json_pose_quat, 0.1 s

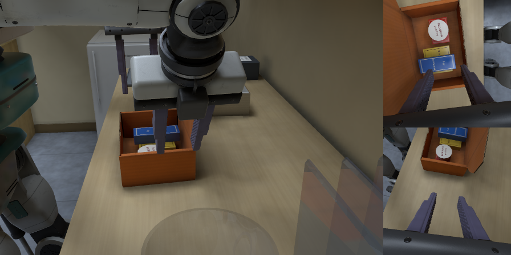R 497 -299 163, -9 53 -85, 98 17 0, 44. L 409 -10 159, 2 -10 -99, -99 -14 -1, 56. Base. Camera 503 -768 401, 3 91 -41, 100 -3 0
{"right": {"position": [0.497, -0.299, 0.163], "rotation": [0.212, -0.617, -0.736, -0.180], "gripper": 0.044}, "left": {"position": [0.409, -0.010, 0.159], "rotation": [0.030, 0.755, -0.654, 0.041], "gripper": 0.056}, "base": [0.000, 0.000, 0.000]}

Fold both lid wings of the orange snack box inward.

{"right": {"position": [0.528, -0.260, 0.164], "rotation": [0.208, -0.624, -0.732, -0.178]}, "left": {"position": [0.414, 0.047, 0.181], "rotation": [0.047, 0.754, -0.653, 0.054], "gripper": 0.054}}
